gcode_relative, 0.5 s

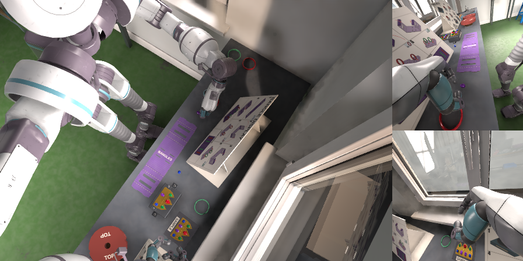R 461 -497 306, 19 68 -71, 97 -26 0, 12, tips 24 35 133, 26 81 135, 9 54 93. L 388 108 33, -24 -3 -97, -15 99 0, 12, tips 25 -35 133, 26 -81 135, 9 -54 93. Camera 513 -391 1420, -9 26 -96, 96 29 -1

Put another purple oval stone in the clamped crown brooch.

T1 G91 G1 X-0.1 Y-0.1 Z0.0 A0.0 B0.0 C0.0 S11.6
T2 G91 G1 X-10.1 Y-20.1 Z-31.2 A0.1 B-0.4 C0.8 S12.5
